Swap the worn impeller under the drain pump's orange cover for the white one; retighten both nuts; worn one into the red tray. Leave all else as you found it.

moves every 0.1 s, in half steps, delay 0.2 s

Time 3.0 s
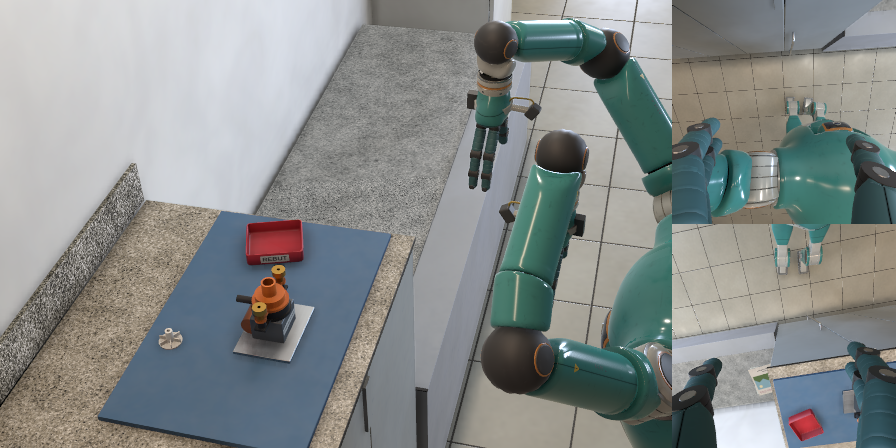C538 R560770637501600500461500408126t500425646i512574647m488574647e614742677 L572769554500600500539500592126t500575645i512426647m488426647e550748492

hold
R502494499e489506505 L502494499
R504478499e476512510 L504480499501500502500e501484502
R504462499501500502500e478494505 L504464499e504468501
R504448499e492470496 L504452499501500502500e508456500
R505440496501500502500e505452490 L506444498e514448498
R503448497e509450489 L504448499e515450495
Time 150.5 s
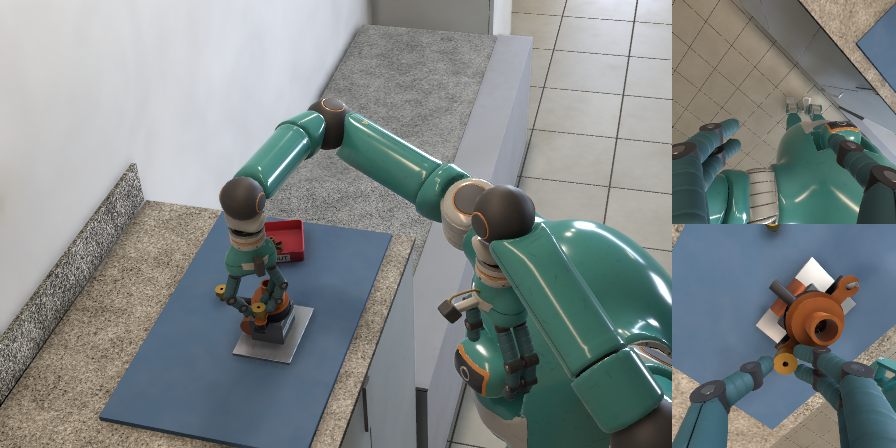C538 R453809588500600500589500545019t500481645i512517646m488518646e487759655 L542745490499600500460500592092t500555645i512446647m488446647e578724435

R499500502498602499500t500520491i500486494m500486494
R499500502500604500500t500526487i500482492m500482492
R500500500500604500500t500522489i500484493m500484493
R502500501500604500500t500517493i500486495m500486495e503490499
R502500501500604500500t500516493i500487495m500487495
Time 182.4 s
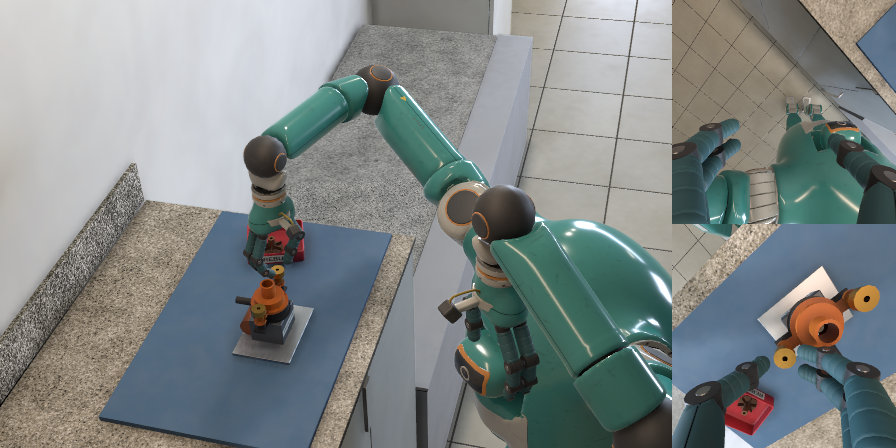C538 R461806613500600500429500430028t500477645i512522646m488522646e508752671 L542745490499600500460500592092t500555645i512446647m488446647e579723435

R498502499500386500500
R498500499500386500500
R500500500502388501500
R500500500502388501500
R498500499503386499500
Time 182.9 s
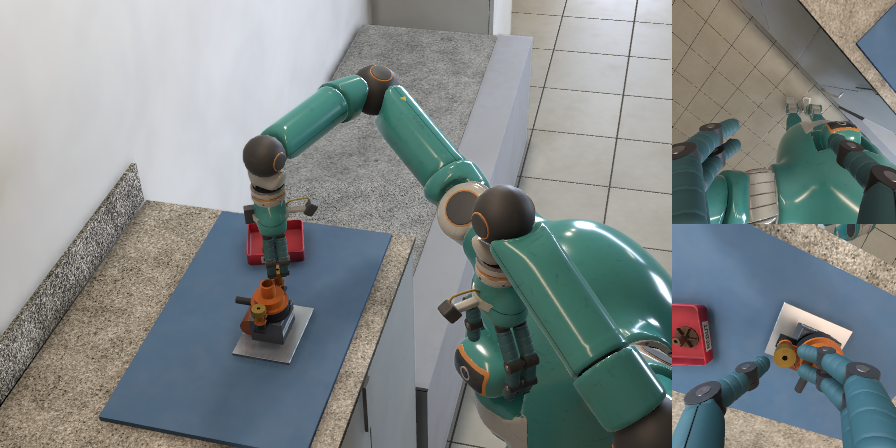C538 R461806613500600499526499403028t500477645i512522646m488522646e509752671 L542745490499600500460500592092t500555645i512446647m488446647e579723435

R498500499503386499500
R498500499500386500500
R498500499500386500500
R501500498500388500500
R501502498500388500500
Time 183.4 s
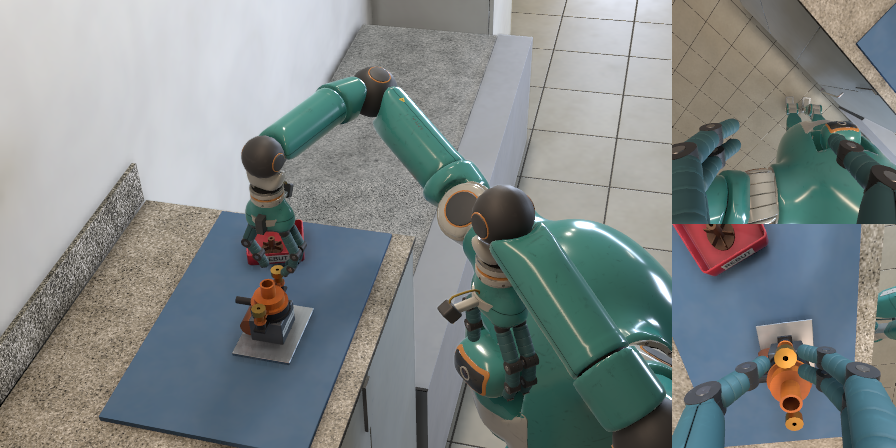C538 R460806613500600500594500465028t500477645i512522646m488522646e508753671 L542745490499600500460500592092t500555645i512446647m488446647e579723435

R499506497502386501500
R499510497502394501500
R501508498500434500500
R500502500500476500500
hold
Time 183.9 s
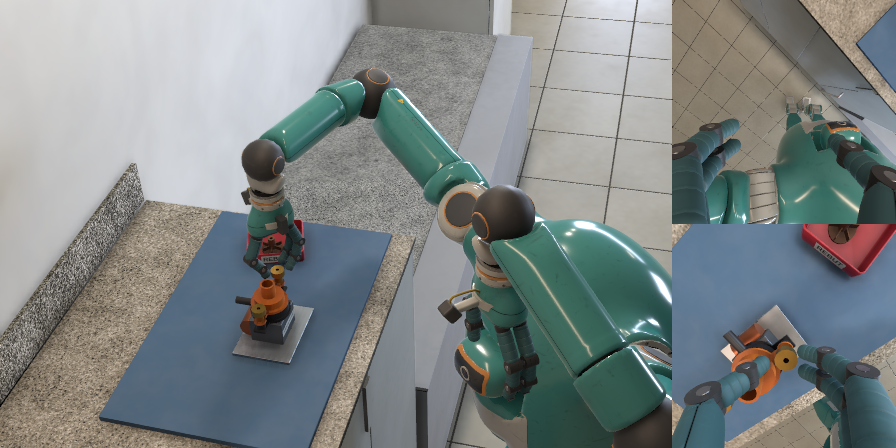C538 R460807613500600501578500562028t500477645i512522646m488522646e507753671 L542745490499600500460500592092t500555645i512446647m488446647e579723435

hold
R502506501t500504500i500497500m500496500
R502510501i500496500m500495500
R502506501500510500500t500505500
R500502500500524500500t500504500i500496500m500495500
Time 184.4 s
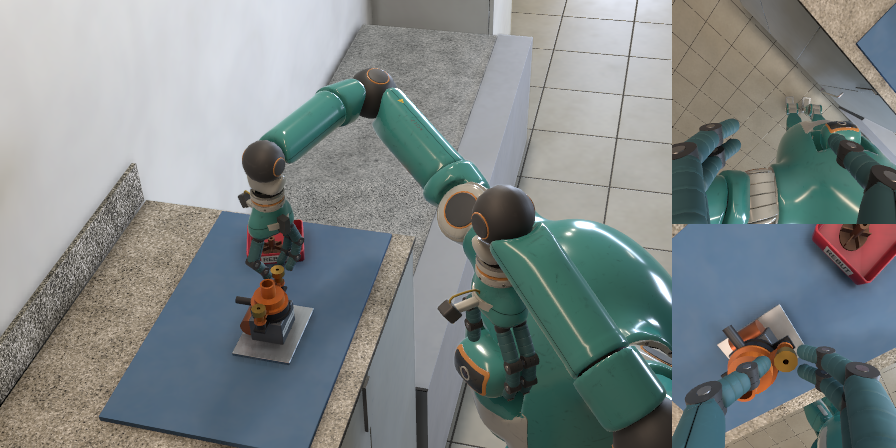C538 R461808613500600500571500570025t500479645i512521646m488521646e507753671 L542745490499600500460500592092t500555645i512446647m488446647e579723435

R500500500498558499500t500504500i500496500m500496500
R499502502498592499500t500501500i500501500m500499500
R501502503500608500500t500512495i500492497m500491497
R501502503500612500500t500524488i500483493m500483492
R501500503500612500500t500526486i500481492m500481491
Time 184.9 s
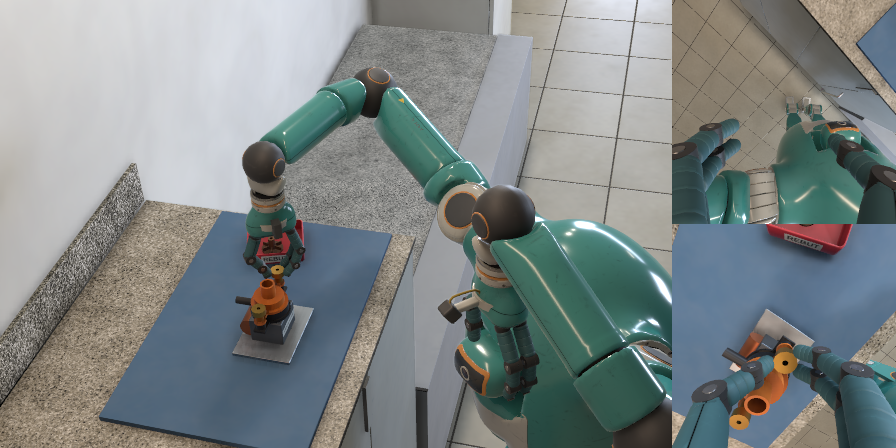C538 R461809613500600500597500526018t500482646i512518646m488516647e508753671 L542745490499600500460500592092t500555645i512446647m488446647e579723435

R501500503500612500500t500524488i500483493m500483492
R502500501498612499500t500524487i500483493m500482492
R502500501497612501500
R503500502500612500500i500482493
R503500502500612500500t500525487
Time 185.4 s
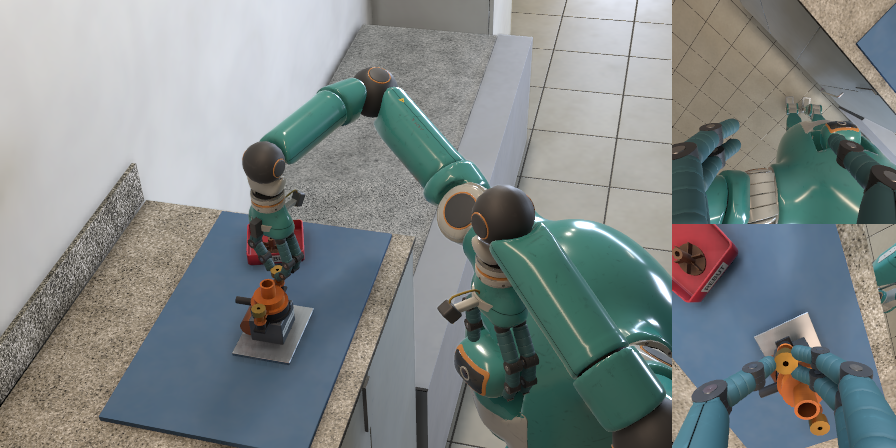C538 R461809613500600500571500430014t500484644i512516645m488514646e508753671 L542745490499600500460500592092t500555645i512446647m488446647e579723435

R503500499500612500500
R503500499500612500500
R503500499498612499500
R503500499498612499500
R503500499500612500500
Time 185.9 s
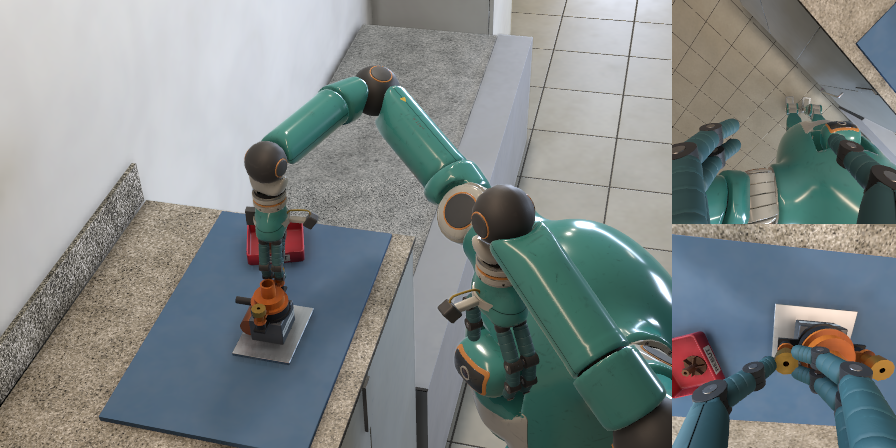C538 R461809614500600500476500403014t500484644i512516645m488515646e509752671 L542745490499600500460500592092t500555645i512446647m488446647e579723435

R501500498500612500500
R501502498499612497500t500523488m500480491
R501500498498612499500
R501500498500612500500t500523489m500481492
R499500497500612500500
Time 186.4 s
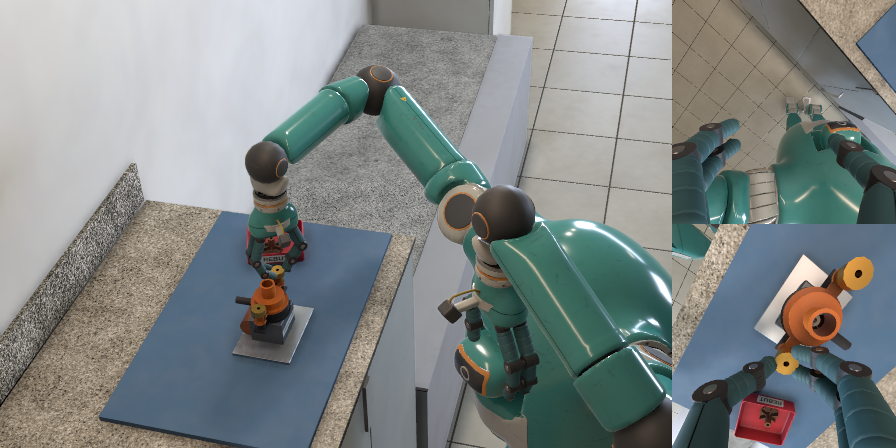C538 R461809613500600500404500472014t500484644i512515646m488515646e509752671 L542745490499600500460500592092t500555645i512446647m488446647e579723435

R498502499498612499500
R498502499498612499500
R498502499500612500500
R498502499500612500500t500522490i500484493m500483493
R498502499498612499500
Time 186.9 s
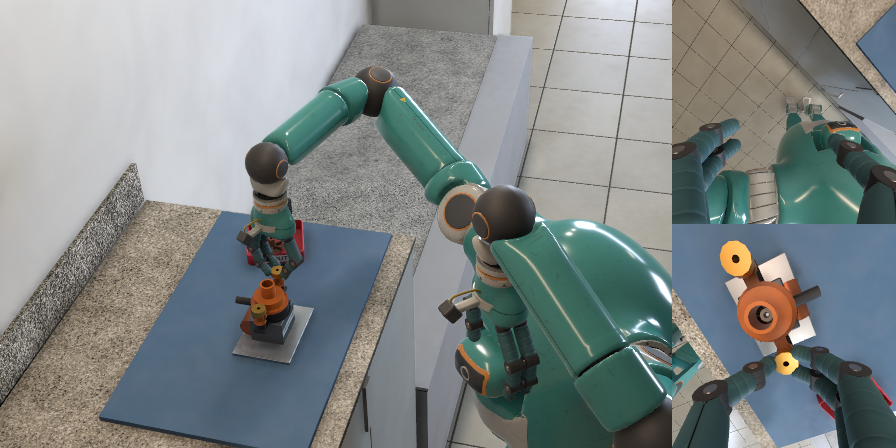C538 R461809613500600500427500568014t500484644i512515646m488515646e508753671 L542745490499600500460500592092t500555645i512446647m488446647e579723435

R499502502498604499500
R499502502498566499500
hold
R500502500500504500500t500522489m500484493
Rt500521490i500485494
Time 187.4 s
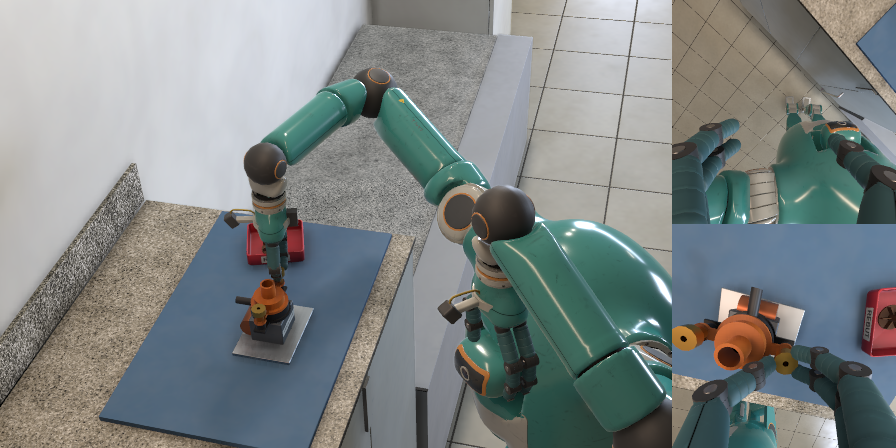C538 R461809613500600500499500600014t500484645i512515645m488514646e508753671 L542746490499600500460500592092t500555645i512446647m488446647e579723435

hold
Rt500516493i500489496m500488496
R500500500t500506498i500496499m500496499
R502496501500492500500t500499500i500501500m500501500
R502488501500452500500t500498500i500502500m500502500
R502482501500410500500t500497500i500503500m500503500
R502484501500390500500t500497500i500503500m500504500
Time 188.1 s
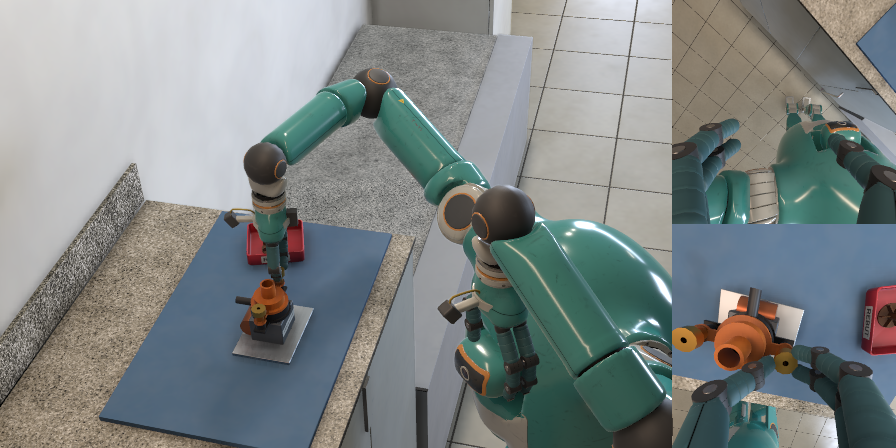C538 R461809613500600500498500600016t500482645i512516646m488515646e508753671 L542746490499600500460500592092t500555645i512446647m488446647e579723435

R502494501502388501500t500497500i500503500m500504500
R500500500502386501500t500497500i500503500m500504500
R500500500500386500500
R502500501500386500500
R501500503502388501500m500501500
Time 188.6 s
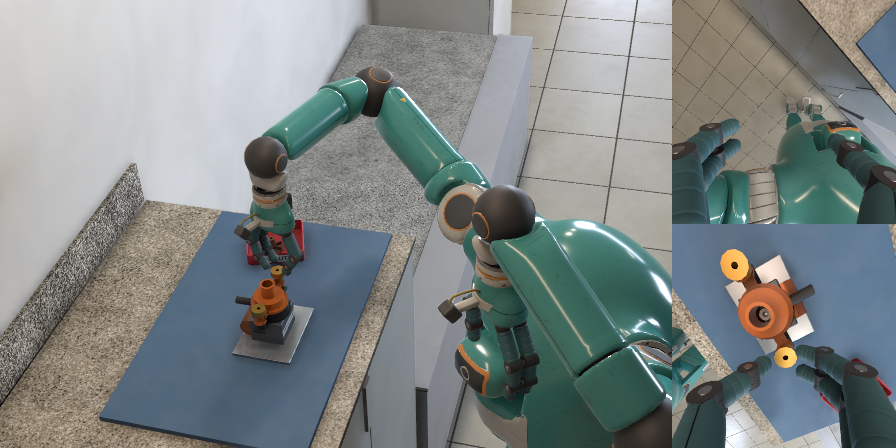C538 R461806613500600500417500556025t500478645i512520646m488520646e508753671 L542745490499600500460500592092t500555645i512446647m488446647e579723435

R499500502502386501500i500501500
R499500502500386500500
R499500502500386500500
R499500502502388501500
R499500502502388501500
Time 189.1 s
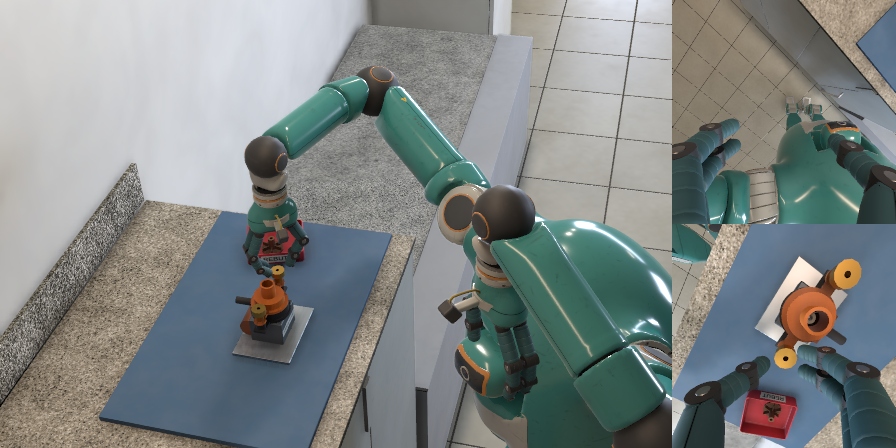C538 R461806613500600500410500455028t500477645i512522646m488522646e509752671 L542745490499600500460500592092t500555645i512446647m488446647e579723435

R499502502503386499500
R498500499503386499500
R498500499500386500500
R498500499500386500500
R498500499500386500500e501492498
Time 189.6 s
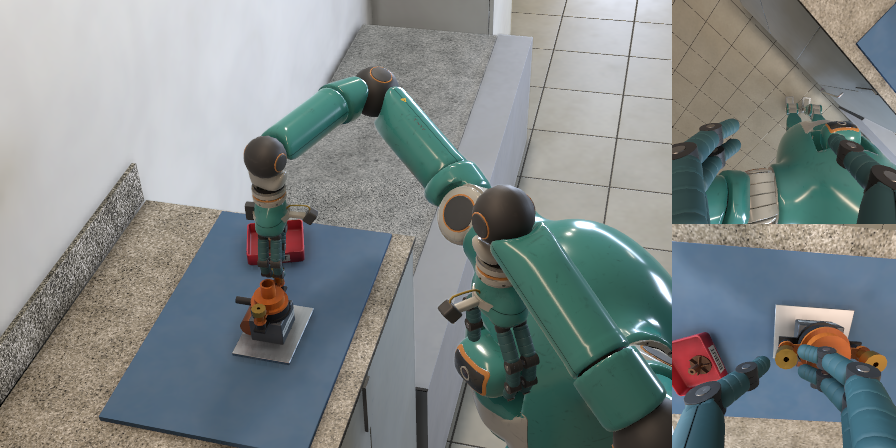C538 R461806614500600500494500400028t500477645i512522646m488522646e508753671 L542745490499600500460500592092t500555645i512446647m488446647e579723435

R498500499500388500500
R498498499500378500500
R500500500502380501500
R500502500502386501500
R501500498502386501500
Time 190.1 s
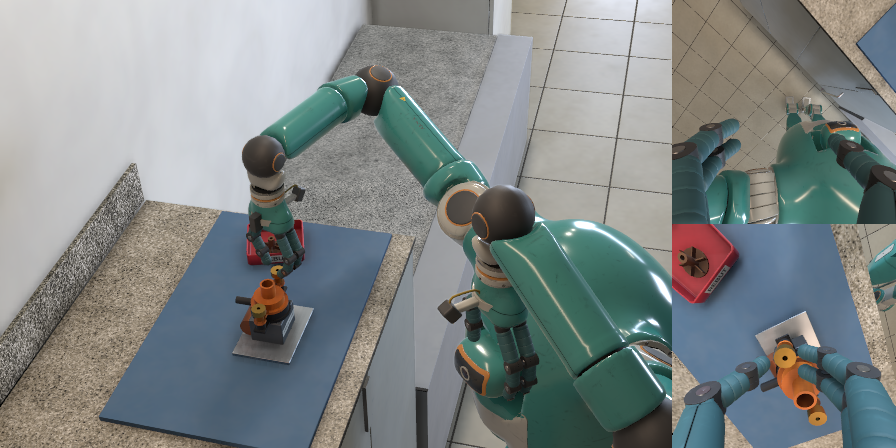C538 R461806613500600500584499446028t500477645i512522646m488522646e508752671 L542745490499600500460500592092t500555645i512446647m488446647e579723435

R501502498500386500500
R499506497500386500500
R499508497500396500500
R501506498502434501500
hold
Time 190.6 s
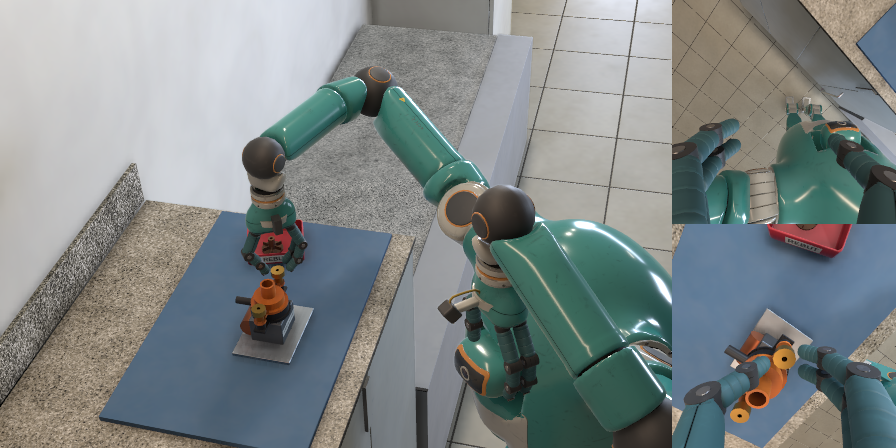C538 R461807613500600500588500547028t500477645i512522646m488522646e508753671 L542745490499600500460500592092t500555645i512446647m488446647e579723435

R500500500500496500500
hold
hold
R500506500t500503500i500497500m500497500
R500512500t500504500i500496500m500496500
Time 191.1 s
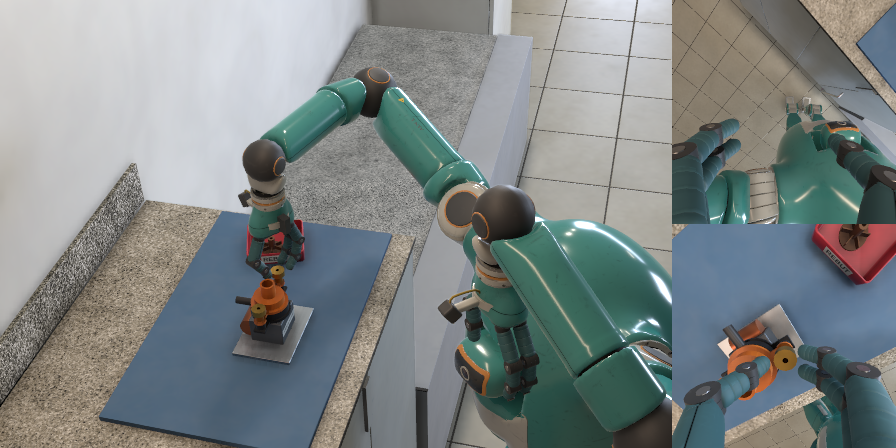C538 R461807613500600500571500570028t500477645i512522646m488522646e507753671 L542745490499600500460500592092t500555645i512446647m488446647e579723435

R500508500500510500500t500504500
R499502502500526500500t500504500i500496500m500496500
R499500502500560500500t500504500i500496500m500496500
R499500502500592500500t500499500m500496500
R501500503498608499500t500506498i500497499m500496499
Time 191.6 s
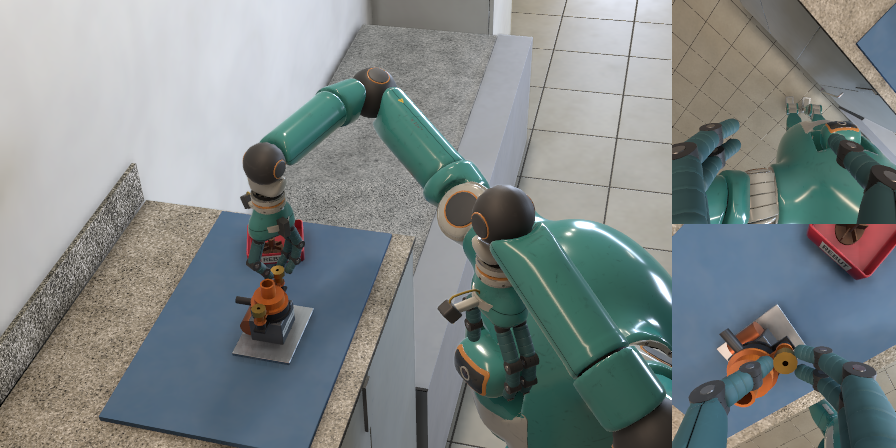C538 R461809613500600500577500564020t500481645i512518646m488518646e507753671 L542745490499600500460500592092t500555645i512446647m488446647e579723435

R501502503497610501500t500519492i500488495m500487495
R499502502500612500500t500530484i500480491m500479490
R502500501500612500500t500529484i500479491m500478490
R502500501500612500500t500528485m500477490
R502500501498612499500t500522489i500485494m500481492
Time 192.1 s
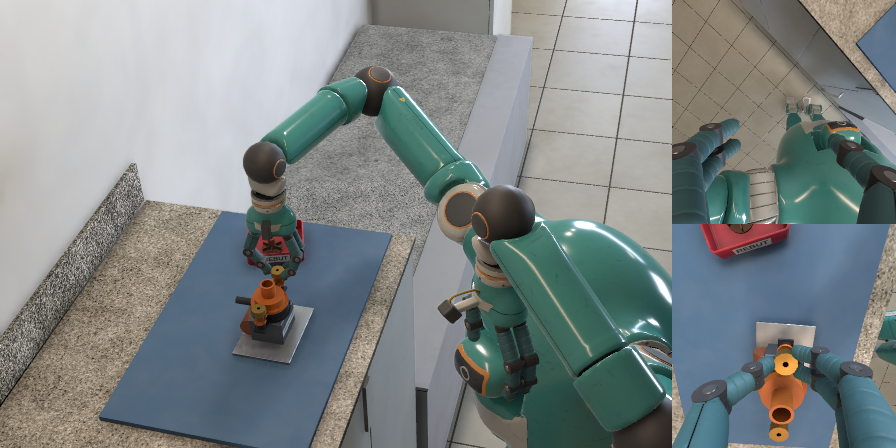C538 R461809613500600500597500474016t500483645i512515645m488516646e508753671 L542745490499600500460500592092t500555645i512446647m488446647e579723435

R500500500498612499500t500519492i500488496m500484494
R500500500500612500500
R500500500500612500500
R500500500500612500500
R498502499500612500500t500520491i500486495m500483493
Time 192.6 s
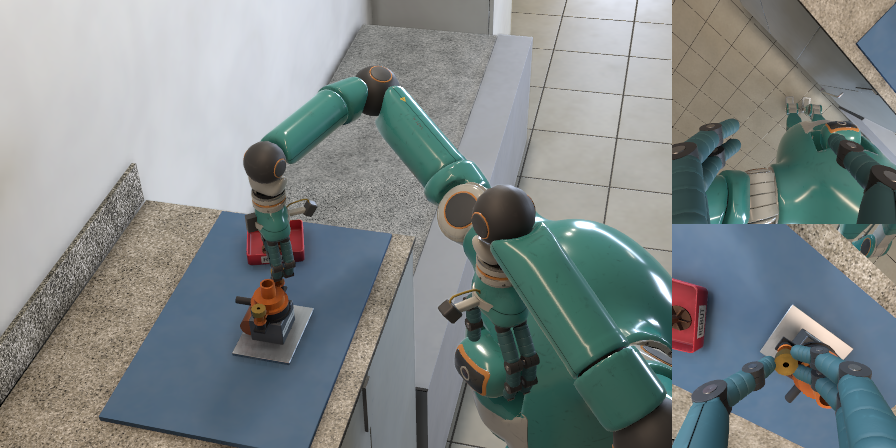C538 R461809614500600500537500407015t500483645i512515646m488517646e509752671 L542745490499600500460500592092t500555645i512446647m488446647e579723435

R498502499501612498500t500518492i500487495m500482492
R498502499500612500500t500517492i500488495
R499502502500614500500t500519491i500488495m500482492
R499502502500614500500t500520491i500489495m500480492
R499502502501612498500t500519491m500481492
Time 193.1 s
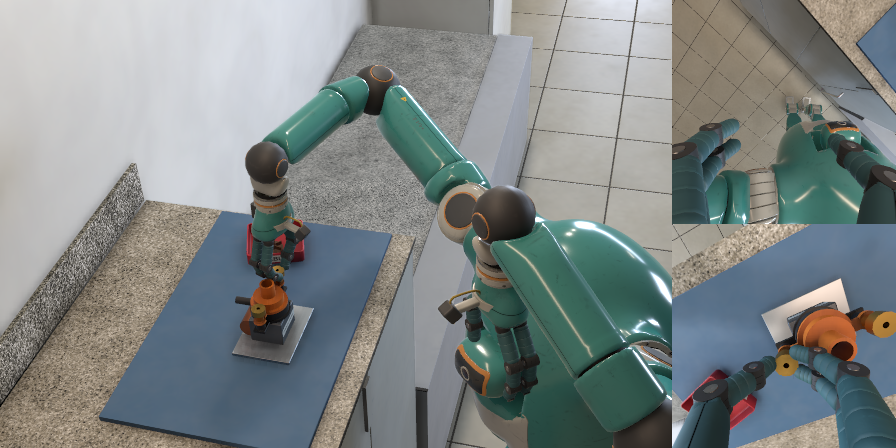C538 R462809613500600500431500427014t500484645i512513646m488517647e509752671 L542746490499600500460500592092t500555645i512446647m488446647e579723435

R499502502501612498500
R499502502500612500500
R499502502500612500500
R501502503498612499500
R501502503498612499500
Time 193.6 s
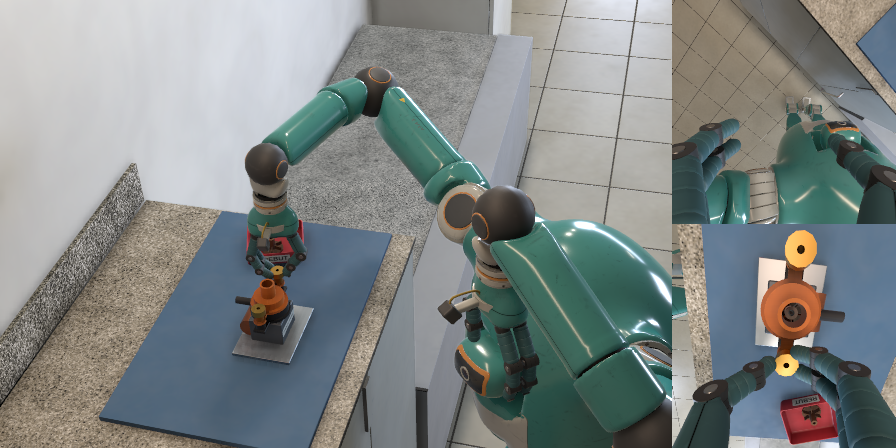C538 R461809613500600500403500523015t500484645i512515646m488517646e508753671 L542746490499600500460500592092t500555645i512446647m488446647e579723435

R501502503499612497500
R501502503499612497500
R503502504500606500500
R503502502500566500500
R503502502501524498500
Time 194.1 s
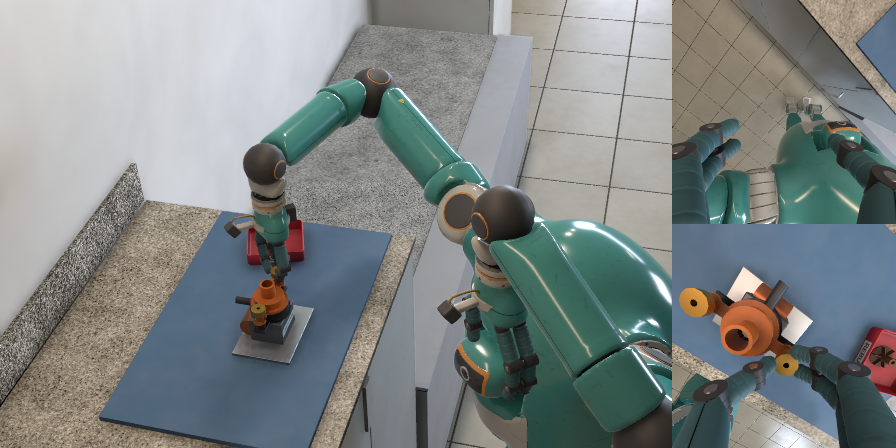C538 R461809613500600500470500595015t500484645i512515646m488517646e508753671 L542746490499600500460500592092t500555645i512446647m488446647e579723435

hold
Rt500521491i500487495m500481492
Rt500516493i500490496m500485494
Rt500505498i500497499m500495498
R504498500500492500500t500499500i500501500m500501500
R506490501500452500500t500498500i500502500m500502500
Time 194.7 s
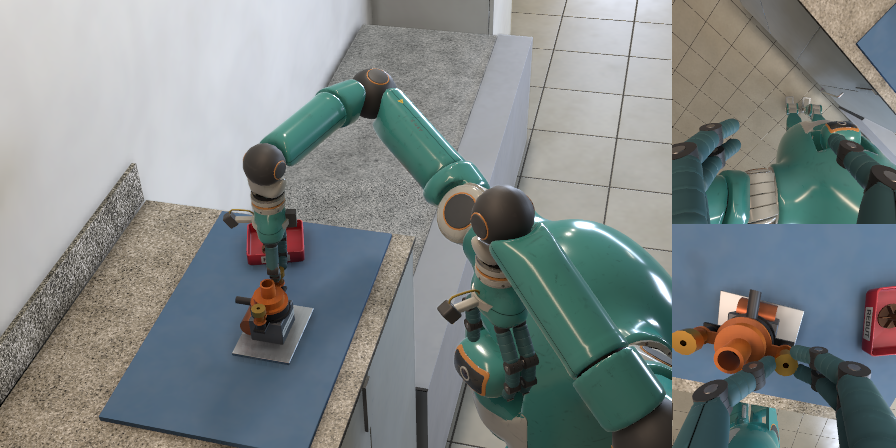C538 R460809613500600500500500600015t500483645i512514646m488517646e507753671 L542746490499600500460500592092t500555645i512446647m488446647e579723435

R506482501500410500500t500498500i500503500m500503500
R504484500500390500500t500497500i500503500m500504500
R502494501500386500500t500497500i500503500
R499500502503386499500i500503500
R499500502502386501500t500498500i500503500
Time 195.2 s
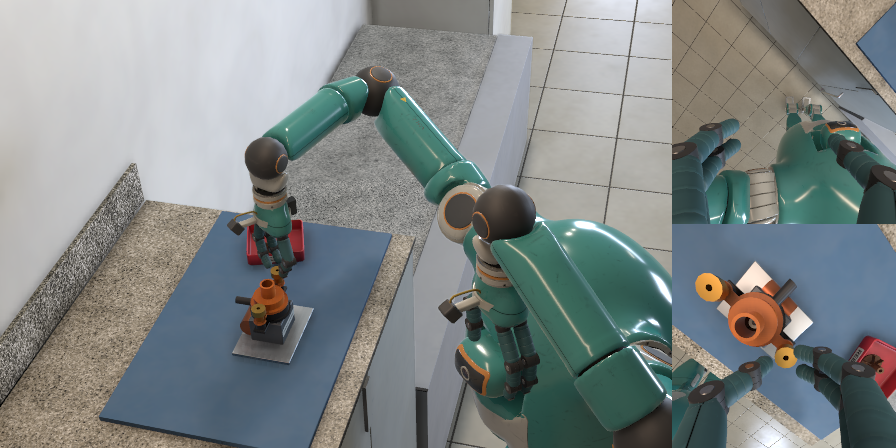C538 R461806613500600500439500579023t500479645i512519646m488521646e508752671 L542745490499600500460500592092t500555645i512446647m488446647e579723435

R502500501500386500500
R502500501500386500500
R499500502502386501500
R499500502502388501500
R499500502502388501500
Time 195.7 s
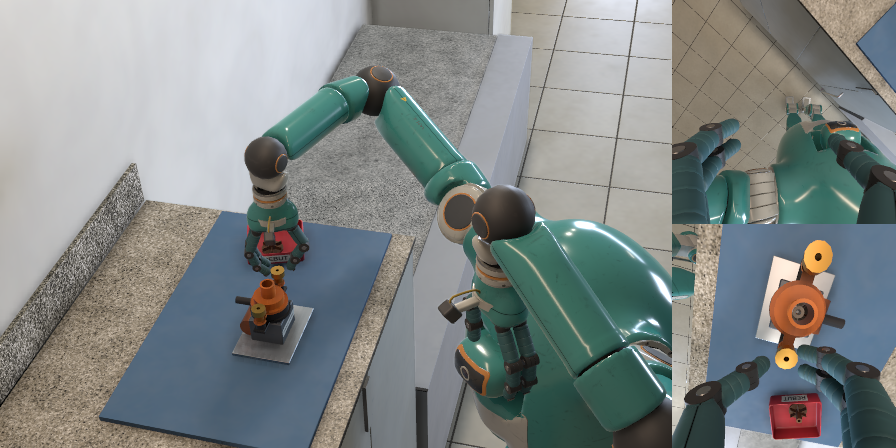C538 R462806613500600500401500486028t500477645i512522646m488522646e509752671 L542745490499600500460500592092t500555645i512446647m488446647e579723435

R499500502500386500500
R499500502500386500500
R499500502502386501500
R497500501502386501500
R498500499503386499500
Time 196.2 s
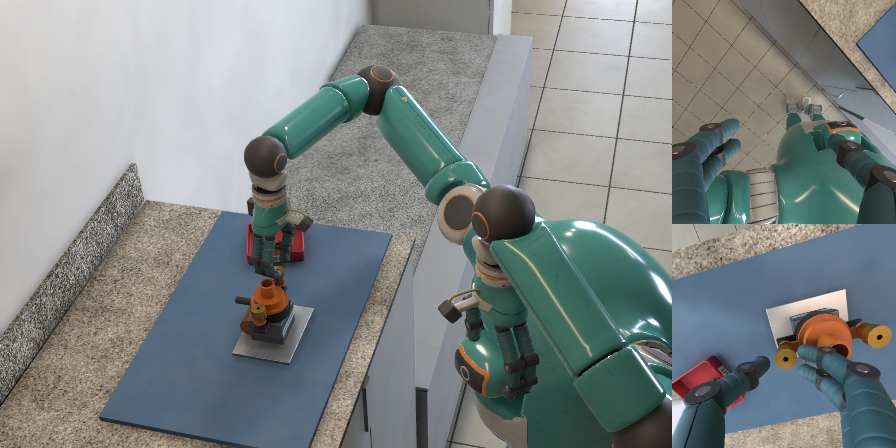C538 R461806614500600499463499407028t500477645i512522646m488522646e509752671 L542745490499600500460500592092t500555645i512446647m488446647e579723435

R498500499502388501500
R498500499500388500500
R500500500500386500500
R498500499502386501500
R498500499502386501500e498498499
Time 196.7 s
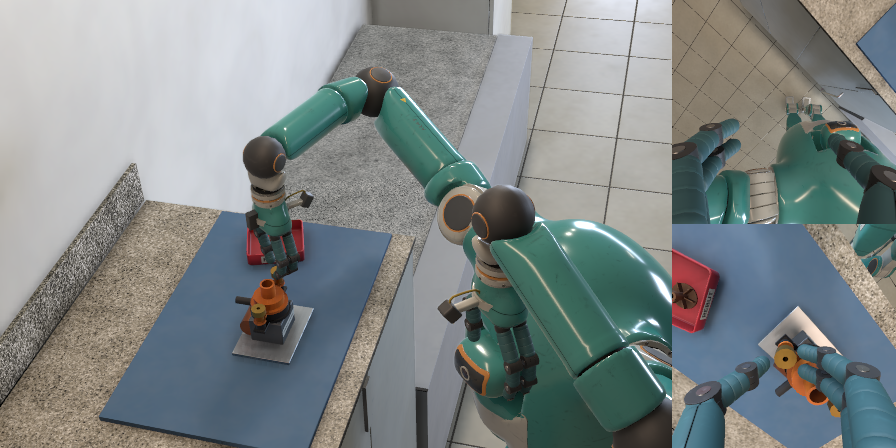C538 R461806614500600500563500422028t500477645i512522646m488522646e508753671 L542745490499600500460500592092t500555645i512446647m488446647e579723435

R499500497500386500500
R499500497500386500500
R501504498502388501500
R501506498502388501500
R501508498502394501500
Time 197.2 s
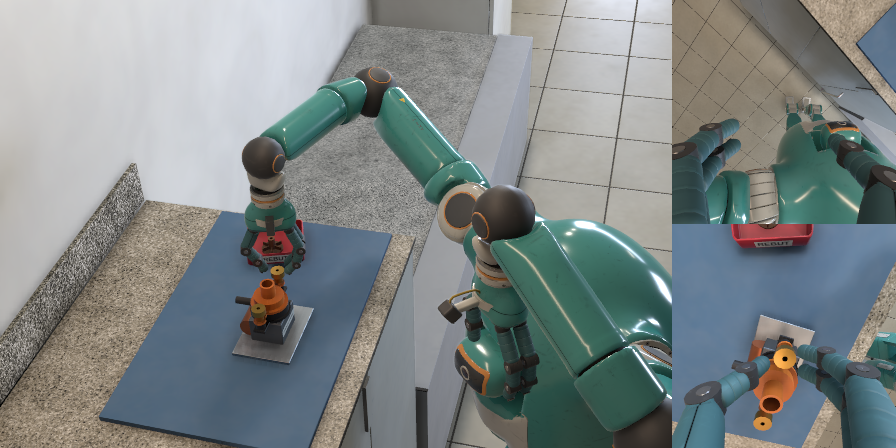C538 R461807613500600500599500517028t500477645i512522646m488522646e508753671 L542746490499600500460500592092t500555645i512446647m488446647e579723435

R501506498500432500500
hold
hold
R500500500500500500500
hold
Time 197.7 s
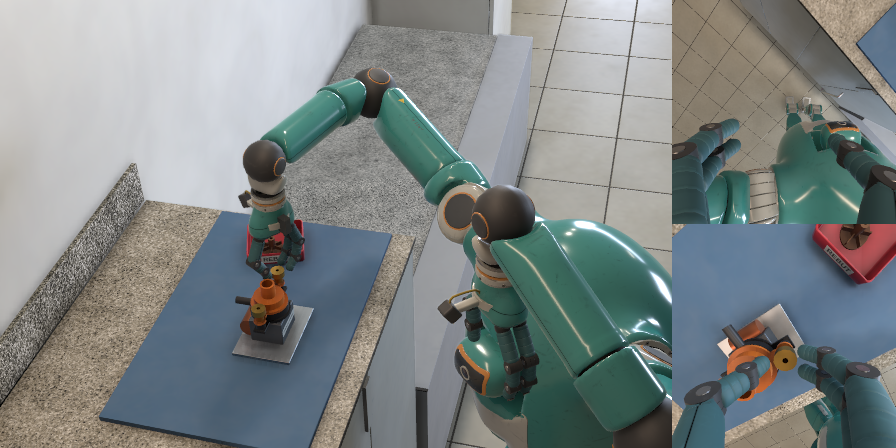C538 R461808613500600500571500571028t500477645i512522646m488522646e508753671 L542745490499600500460500592092t500555645i512446647m488446647e579723435

R500502500t500504500i500497500m500496500
R499506502t500505500i500496500m500495500
R499508502500502500500
R500506500500510500500t500505500i500496500m500495500
R500502500500524500500t500499500i500496500
R500502500500558500500t500499500m500501500
R499502502500592500500t500507497i500497499m500495498
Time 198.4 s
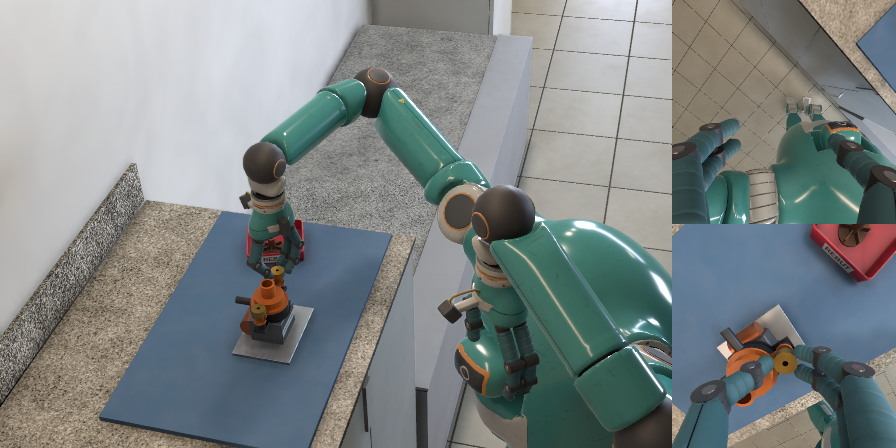C538 R461809613500600500575500566019t500481646i512517646m488518647e508753671 L542745490499600500460500592092t500555645i512446647m488446647e579723435

R499500502498608499500t500520491i500488495m500485494
R499500502498612499500t500529485i500481491m500477490
R502500501500612500500t500524489i500483493m500481492
R502498501500612500500
R502498501500612500500
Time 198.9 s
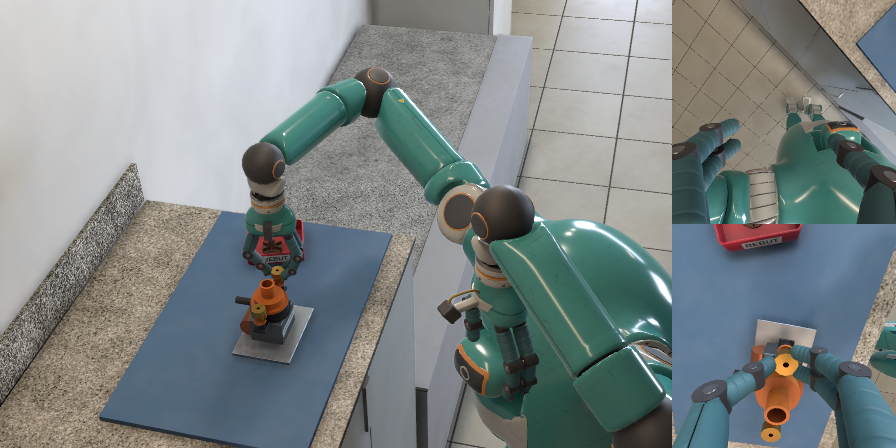C538 R460809613500600500599500485013t500484644i512514645m488515646e508753671 L542746490499600500460500592092t500555645i512446647m488446647e579723435

R502498501498612499500t500523489i500483493m500480492
R502500501498612499500
R502500501500612500500
R502500501500612500500
R502500501500612500500
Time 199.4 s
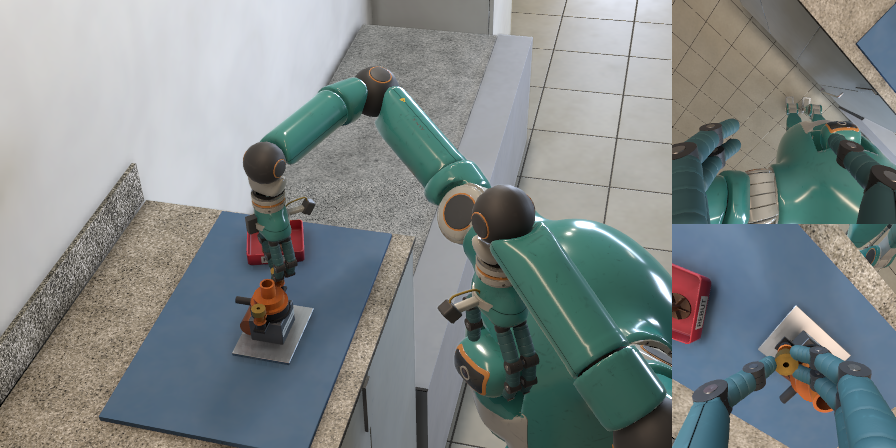C538 R461809614500600500537499407013t500484644i512514645m488515646e508753671 L542745490499600500460500592092t500555645i512446647m488446647e579723435

R500500500500612500500t500521490i500484493m500482492
R501500498501612498500t500520491i500485494
R500500500500612500500t500519491m500483492
R500500500500612500500i500487494
R500502500500614500500t500518492i500488495m500483493
